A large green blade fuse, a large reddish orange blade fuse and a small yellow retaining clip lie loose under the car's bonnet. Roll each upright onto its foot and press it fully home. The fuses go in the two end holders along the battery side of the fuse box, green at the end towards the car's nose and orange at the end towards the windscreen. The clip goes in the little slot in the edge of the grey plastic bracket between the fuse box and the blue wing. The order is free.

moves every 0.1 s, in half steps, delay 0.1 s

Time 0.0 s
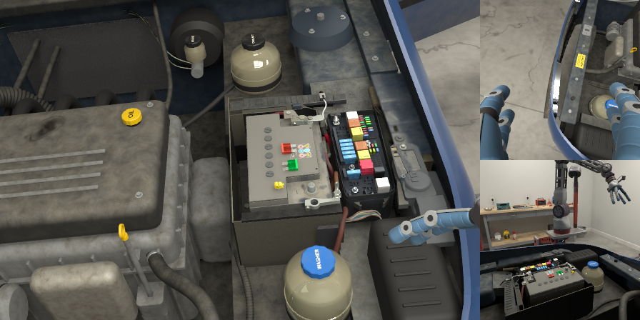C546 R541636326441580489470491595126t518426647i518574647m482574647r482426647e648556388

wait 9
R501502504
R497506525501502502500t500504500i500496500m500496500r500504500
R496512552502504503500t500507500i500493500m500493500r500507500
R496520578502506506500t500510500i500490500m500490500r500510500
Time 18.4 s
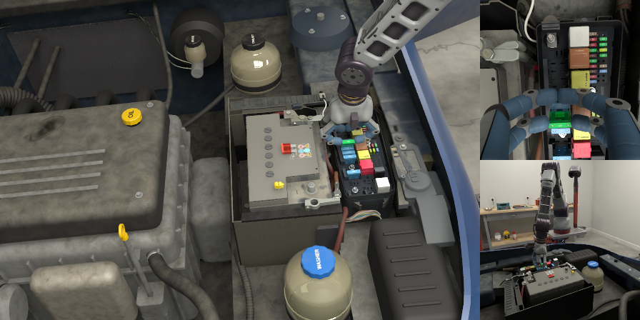C546 R539723479499598519600501502000t518491630i518504630m482521630r482479630e588589434

R500504516t500502499i500497498
R498506514
R501506504
R499504493i500498499
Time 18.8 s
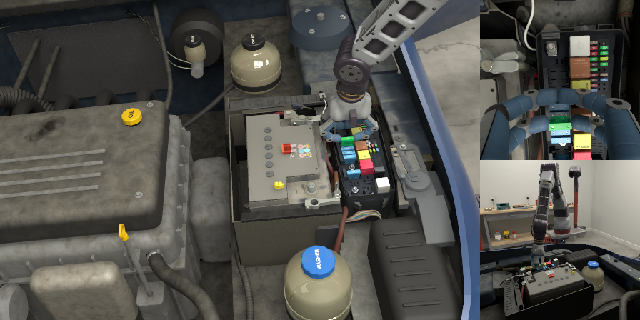C546 R539724482499598519600501502000t518491630i518504630m482521630r482479630e588590436

R500502490m500498499
hold
Rt500501499
hold
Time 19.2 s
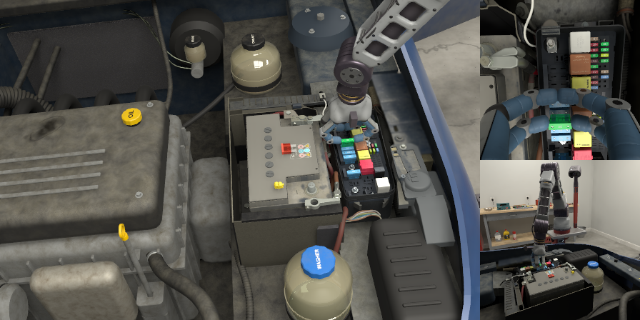C546 R539725480499598519600501502000t518491630i518504630m482521630r482479630e587590435

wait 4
Rt500500499i500500499r500502500
Rt500492500i500510500m500502500r500499500
Rt500485501i500520501m500505501r500496501
Rt500483502i500521501m500506501r500495500
Rr500495500
Rm500503500r500497500
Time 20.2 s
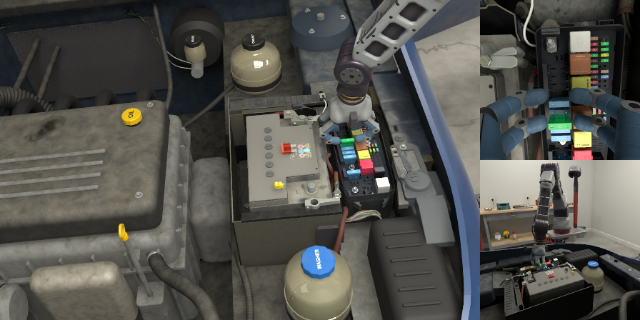C546 R539725480499598519600501502030t518476631i518522631m482525631r482475631e587590435

Rt500499499
hold
Ri500501500
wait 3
R500478500502498503500
R500458500505496503500
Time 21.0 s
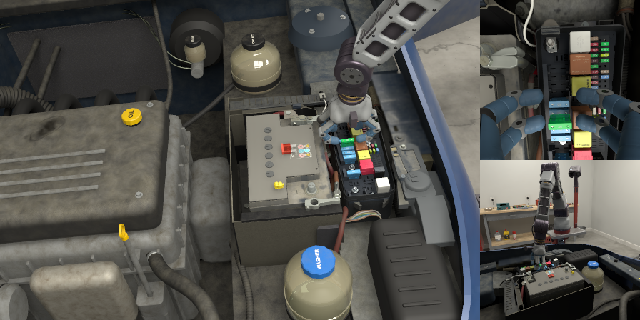C546 R539725480499598519600501502037t518473631i518527631m482527631r482473630e587590435

R500456497508484507500
R496472495511474507500
R498480497512468506500
R496484495512466506500
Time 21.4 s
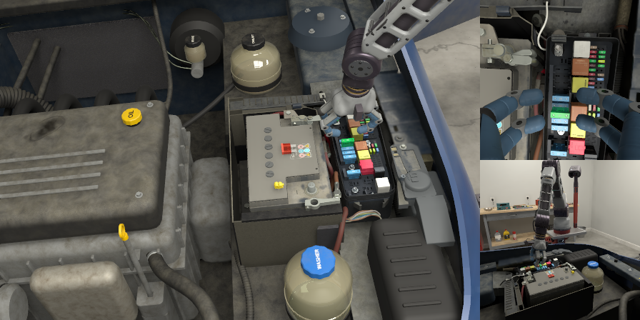C546 R538717480492597524599505513037t518473631i518527631m482527631r482473630e592584431

R499488496511464507500
R499490496511466507500
R498494497509466505500
R496494495509466505500
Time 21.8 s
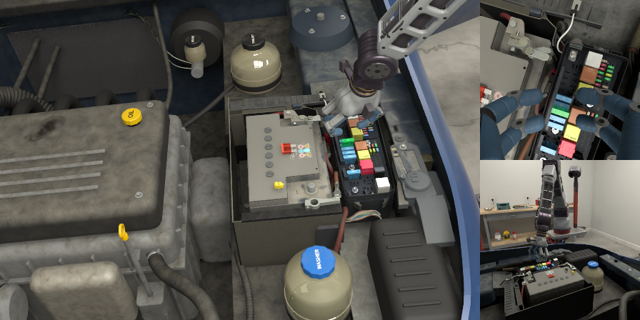C546 R537714479481594529592507538037t518473631i518527631m482527631r482473630e596580429

R499494496509464505500
R499496496511464507500
R499498496509466508500
R499498496508466507500
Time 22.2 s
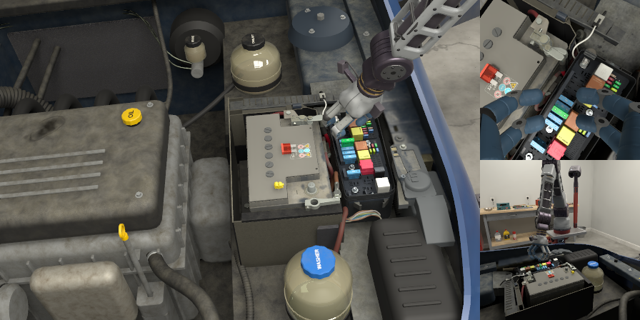C546 R537713479470591529579506561037t518473631i518527631m482527631r482473630e598579429

R499498496509464508500
R501500494509464508500
R502500496509466508500
R501500494506466508500
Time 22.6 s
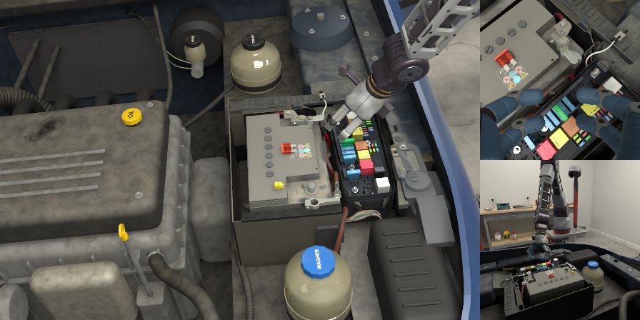C546 R536713477458587525560505580037t518473631i518527631m482527631r482473630e601578431

R499502496506466508500
R502502496506466511500
R502504496507466512500
R502504496506466511500
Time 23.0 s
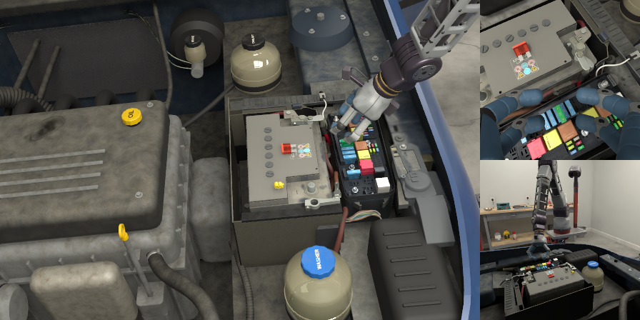C546 R536713476447583518538504592037t518473631i518527631m482527631r482473630e603579434

R502506496506466511500
R503506498504466512500
R502506499504470512500
R502506499503474510500
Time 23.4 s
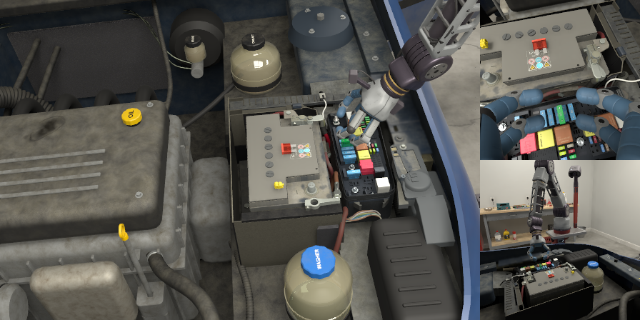C546 R536714475438578507513502599037t518473631i518527631m482527631r482473630e604581440

R502508499502480509500
R502508499501486507500
hold
hold
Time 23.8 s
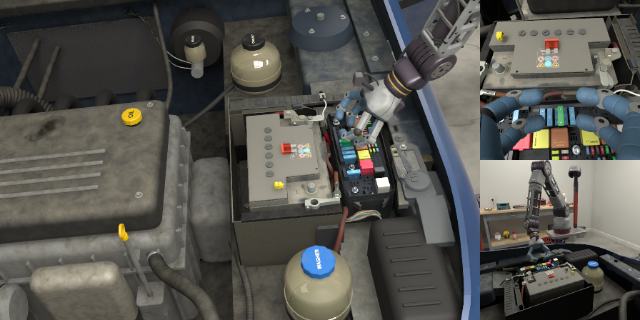C546 R536715475432574498498500600037t518473631i518527631m482527631r482473630e605584445

hold
Rm500492504r500508504
hold
Rm500491504r500509504
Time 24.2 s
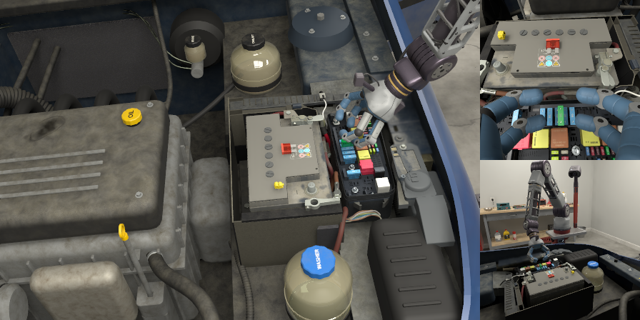C546 R536715475432573498497500600037t518473631i518527631m482525633r482475633e605584446

Rm500491503r500509503
Rm500491503r500509503
Rm500491503r500509503
Rm500496503r500504503
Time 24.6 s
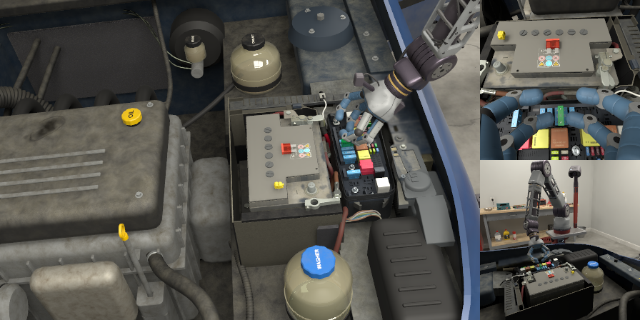C546 R536715475432573498497500600037t518473631i518527631m482514637r482486637e605584445

Rm500500504r500500504
Rm500503505r500497505
Rm500504505r500496505
Rm500505504r500495504
Rm500505504r500495504
R500502500
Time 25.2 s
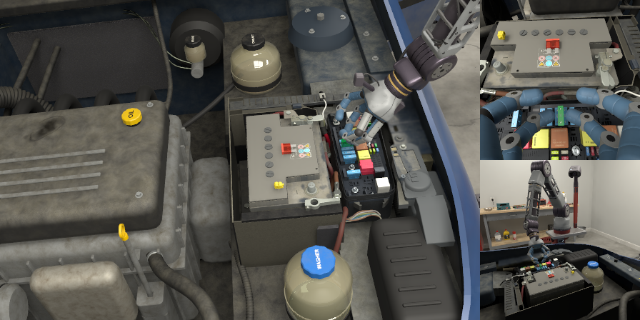C546 R536715475432573498497500600037t518473631i518527631m482516644r482484644e605584445

R500510500501498502500
R501518502
R501520502
R501518502
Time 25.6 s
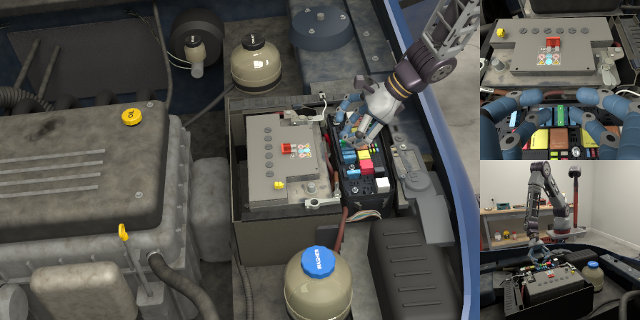C546 R536717475432573498496500600037t518474631i518527631m482520647r482480647e604586447

hold
hold
hold
hold
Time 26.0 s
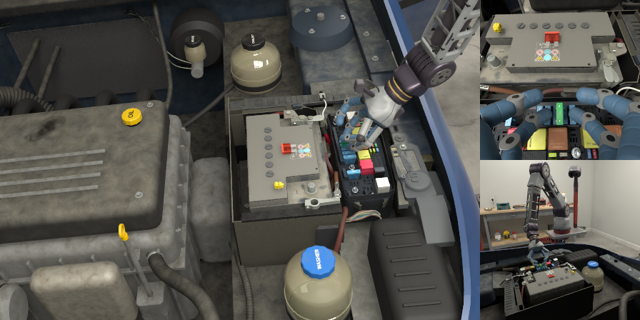C546 R537720475432573498496500600037t518473631i518527631m482520647r482480647e603587448

Rm500485498r500515498
Rm500485497
hold
Rm500491498r500509498
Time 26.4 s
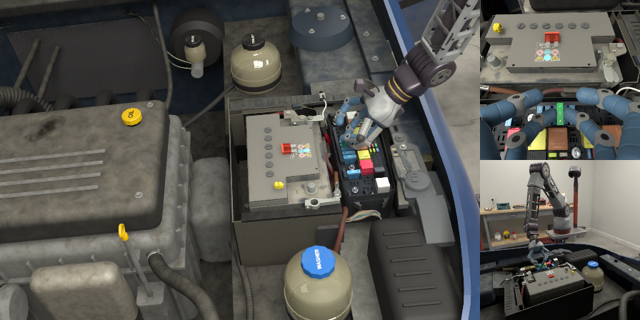C546 R537720475432573498496500600037t518473631i518527631m482511646r482489646e603587448

Rm500486495r500514494
Rm500483493r500519491
Rm500481491r500520490
Rm500480490
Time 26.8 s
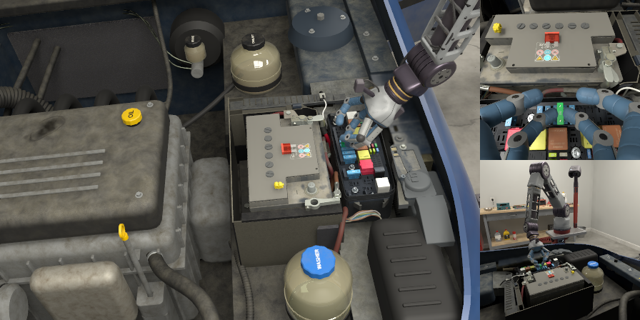C546 R537720475432573498496500600037t518473631i518527631m482510647r482490647e603587448

Rr500520490
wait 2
R499486496
R500470487
R502466460
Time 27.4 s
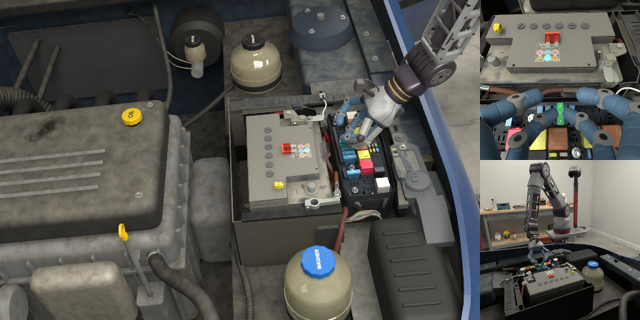C546 R536719475432573498496500600037t518473631i518527631m482510646r482491646e603587448

R503474433
R503482413
R502492406
R504500405
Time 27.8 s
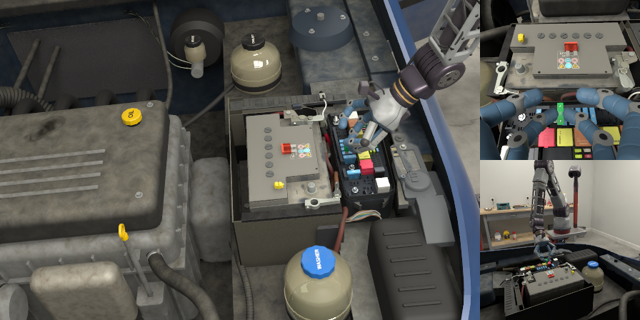C546 R537713462432573498496500600037t518473631i518527631m482510646r482491646e604580438

R504508412
R502520432
R501532453
R501534476
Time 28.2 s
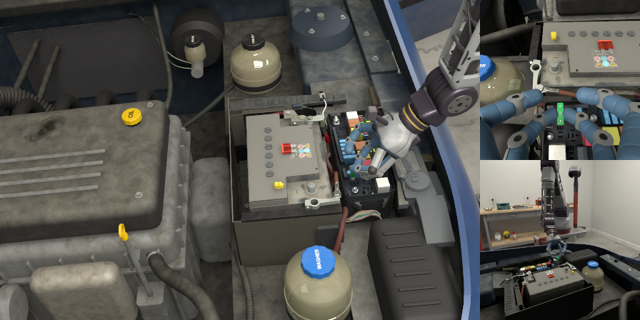C546 R537714444432573498496500600037t518473631i518527631m482510646r482491646e600578430

R503530490
R500518500
hold
hold
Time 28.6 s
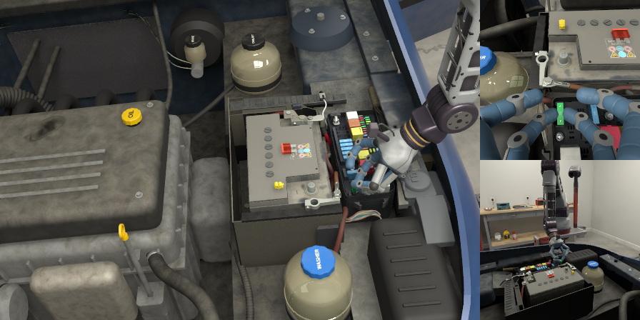C546 R538721441432573497496500600037t518473631i518527631m482510646r482491646e595582432

R500500500502500499500
hold
hold
R501500502498500501500
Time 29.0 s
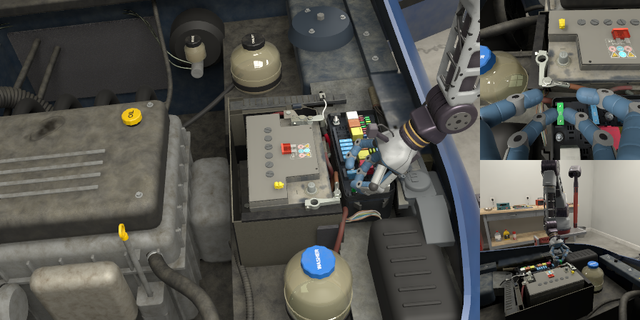C546 R538721441432573498496499600037t518473631i518527631m482510646r482491646e595582432

R504502505492500509500
R505502506485502517500
R504504505488502514500
R501504502
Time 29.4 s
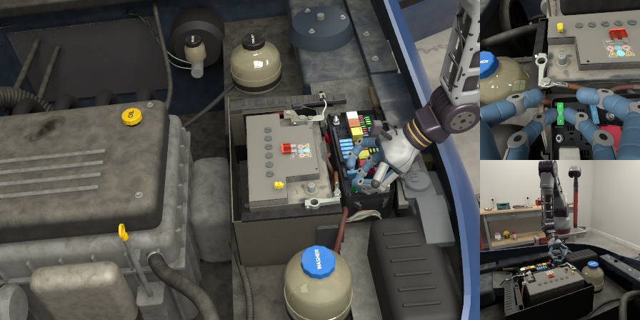C546 R538721442427568494497506600037t518473631i518527631m482510646r482491646e595585436

hold
R500502500
R500504500
hold
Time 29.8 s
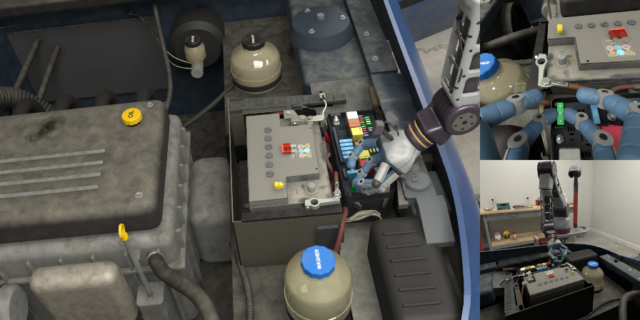C546 R538721441426567493497506600037t518473631i518527631m482510646r482491646e594586438

R500502500
R500502500
R500504500
R500500500
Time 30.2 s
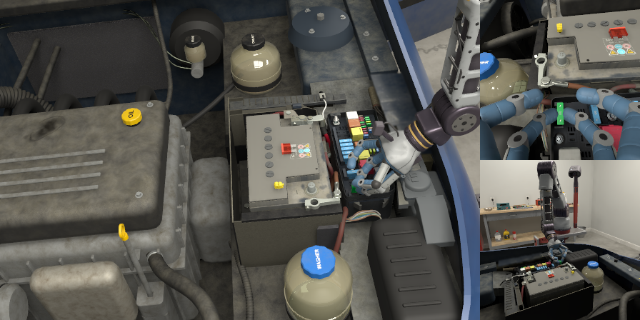C546 R538722442426567493497506600037t518473631i518527631m482510646r482490646e594587438

hold
hold
hold
hold
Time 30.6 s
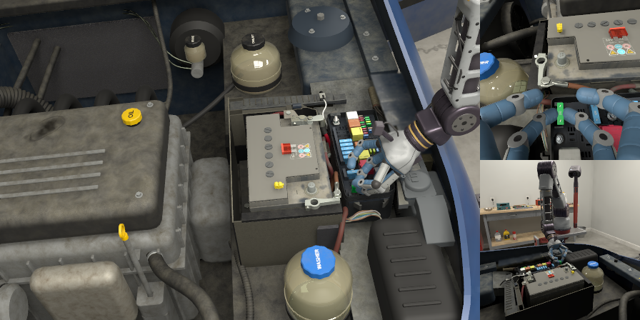C546 R538722442426567493497506600037t518473631i518527631m482510646r482490646e594587438

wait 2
R502500499500498500500
hold
R500502497
R500502497
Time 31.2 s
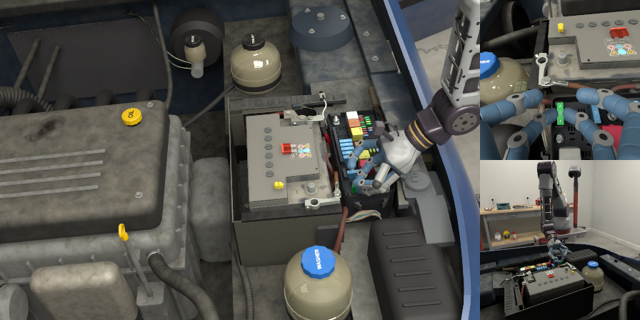C546 R538722441426567493496506600037t518473631i518527631m482510646r482491646e594587438

R501500494
hold
R502502499
hold
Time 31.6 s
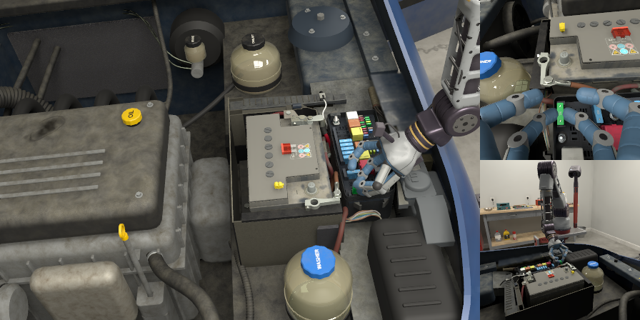C546 R538722440426567493496506600037t518473631i518527631m482510646r482490646e594587438

R504500502
R505500503
R504502502500500497500
R502502499499500496500
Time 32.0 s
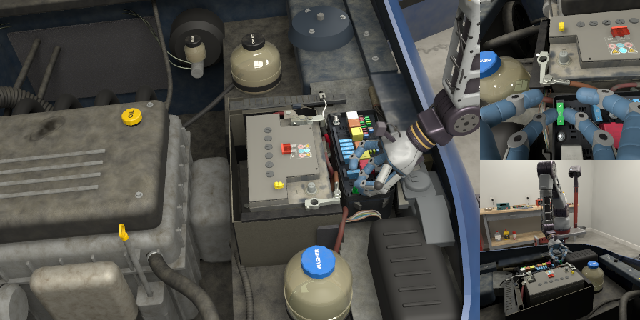C546 R539722441426567493496506600037t518473631i518527631m482510646r482490646e594587439

R500502500499500493500
R498502501500500490500
R496502501500500490500
R493502501498500491500
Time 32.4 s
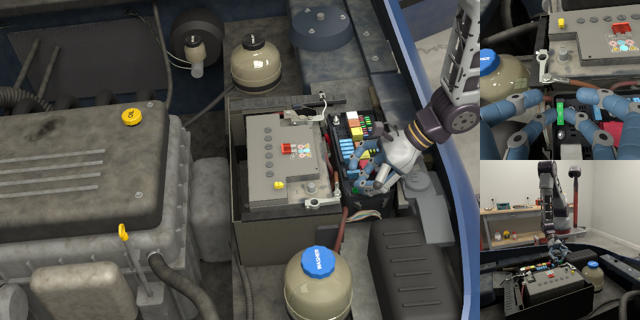C546 R539722441429570492496507600037t518473631i518527631m482510646r482490646e595585437

R492502499498498491500
R494502499
R497502500499500498500
R498502501500502503500
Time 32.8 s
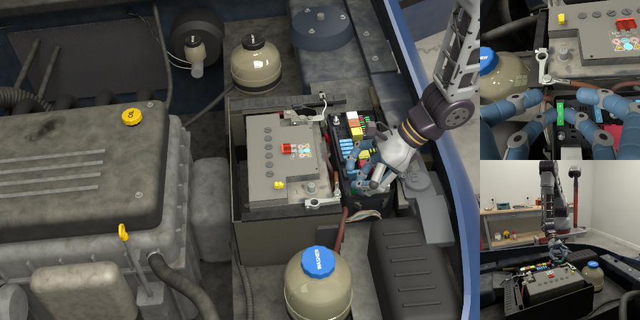C546 R538722441433574491496508600037t518473631i518527631m482510646r482491646e595584435

R498502501500500503500
hold
hold
R500498500
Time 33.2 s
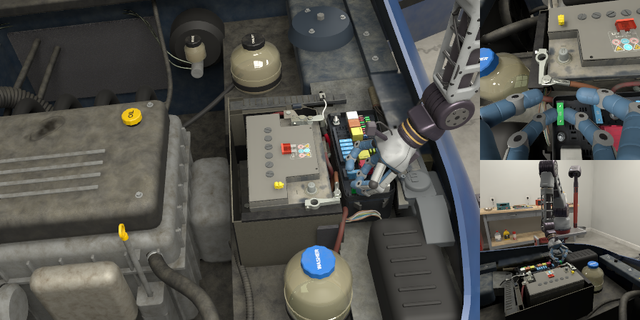C546 R538722441432573491496508600037t518473631i518527631m482510646r482491646e595584435

R500494500
hold
hold
hold
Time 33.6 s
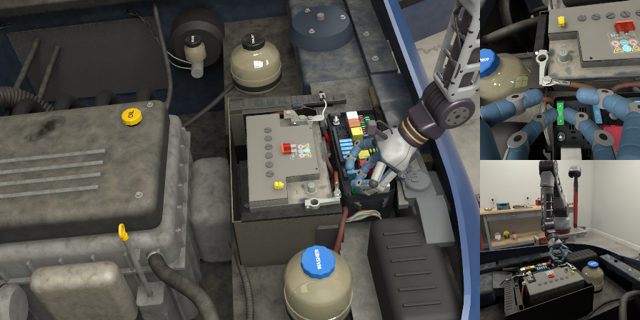C546 R538722441432573491496508600037t518473631i518527631m482510646r482491646e595584435

R503498500501502504500
R507496502502502516500
R507498502504502517500
hold
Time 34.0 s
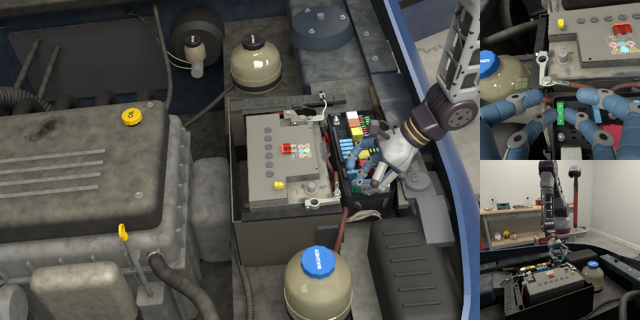C546 R538721441429570492496507600037t518473631i518527631m482510646r482491646e595585436

R500502500
hold
R500504500
R500504500
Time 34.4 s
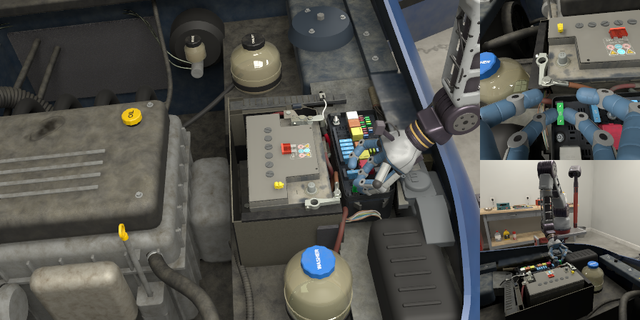C546 R539721441426567493496506600037t518473631i518527631m482510646r482491646e594586438

hold
R500502500
R500500500
hold
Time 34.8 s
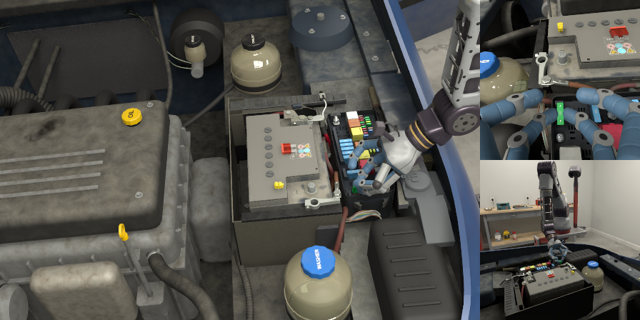C546 R539722441426567493496506600037t518473631i518527631m482510646r482491646e594587438

hold
hold
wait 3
R500502503
R498500501
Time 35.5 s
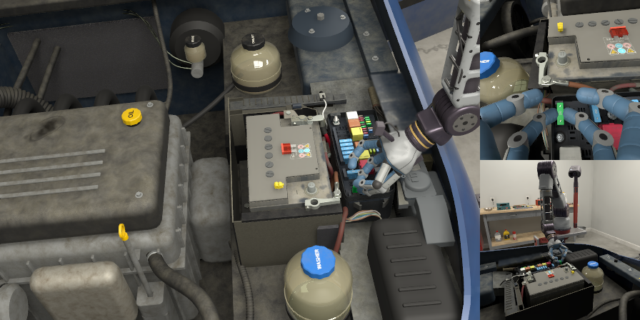C546 R539722441426567493496506600037t518473631i518527631m482510646r482491646e594587438

R499500498498500501500
R501500494
hold
R500500497
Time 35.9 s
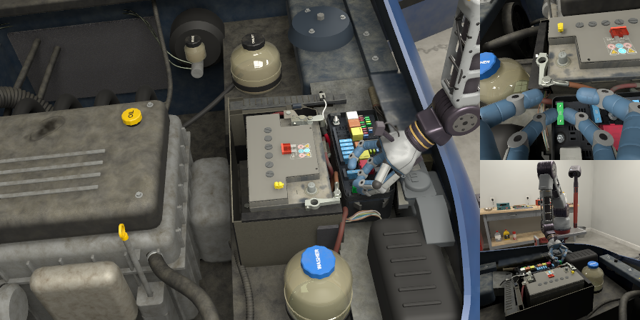C546 R539722441426567493496507600037t518473631i518527631m482510646r482491646e594587438

R502502499
R503500500
R505500503
R505502503502500499500
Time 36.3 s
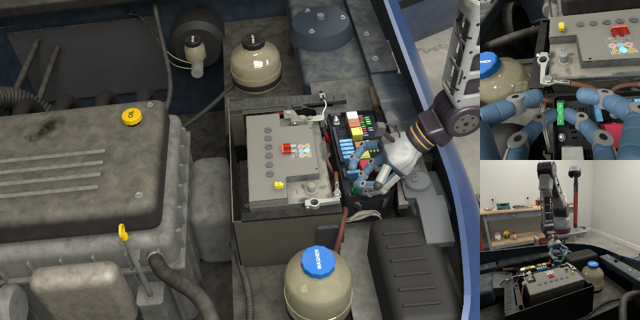C546 R539722441426566493496507600037t518473631i518527631m482510646r482491646e594587439

R503502500500500497500
R502502499501500494500
R500502500501500492500
R498502501500500490500
